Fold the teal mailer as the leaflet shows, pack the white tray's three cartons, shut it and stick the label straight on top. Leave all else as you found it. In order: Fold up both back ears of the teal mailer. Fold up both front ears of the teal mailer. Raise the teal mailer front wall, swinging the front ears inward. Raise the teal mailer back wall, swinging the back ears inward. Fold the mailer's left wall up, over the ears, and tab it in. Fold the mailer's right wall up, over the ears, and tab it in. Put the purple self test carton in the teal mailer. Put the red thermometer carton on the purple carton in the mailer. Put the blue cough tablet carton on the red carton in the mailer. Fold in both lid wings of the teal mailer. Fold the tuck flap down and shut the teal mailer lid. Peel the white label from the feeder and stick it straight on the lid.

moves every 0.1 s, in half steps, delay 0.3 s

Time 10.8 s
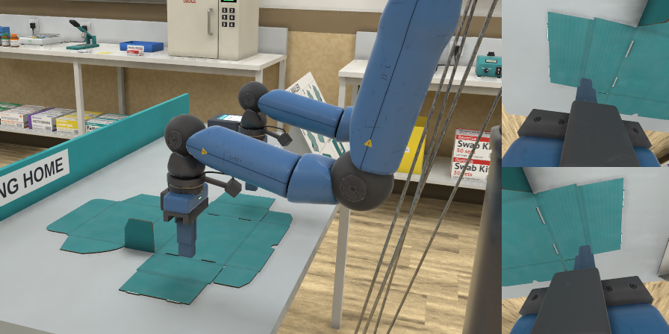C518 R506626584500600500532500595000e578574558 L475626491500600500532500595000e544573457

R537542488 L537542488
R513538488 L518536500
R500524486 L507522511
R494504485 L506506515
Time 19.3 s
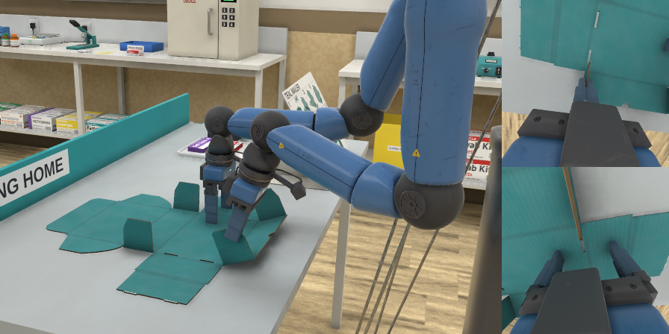C518 R484637570499600500532500595090e562570558 L493621505474596508531501595003e564574446

L471514511490498465500
L473516511492498469500
R502528500500498500500 L473518511493498475500
R502528500503498510500 L469524514494498483500
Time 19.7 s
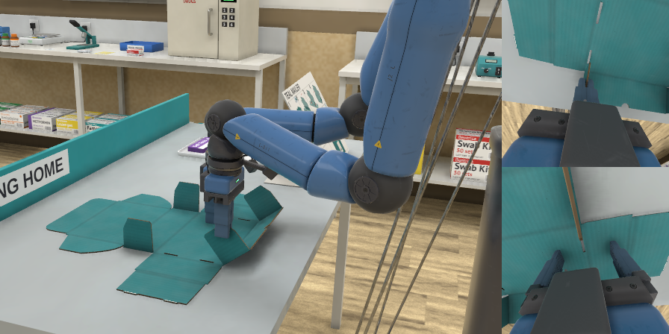C518 R484637570499600500532500595090e562570558 L488621507502600499531501595003e549573459

R502528500506498519500 L467528514497498490500
R502528500509498525500 L469532514
R502528500509498527500 L471538513
R502530500509498527500 L477542511
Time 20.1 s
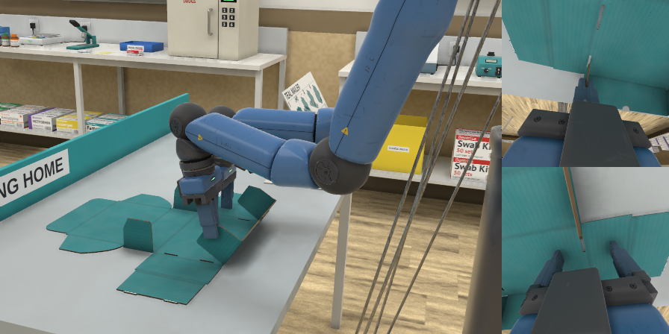C518 R484637570496600501532500595090e564571558 L483623509521597492532501595003e535569467

R504530500509498525500 L485542508502498500500
R504530500507498523500 L493540505
R504532500506498519500 L500534500
R502532502506498515500 L506530497
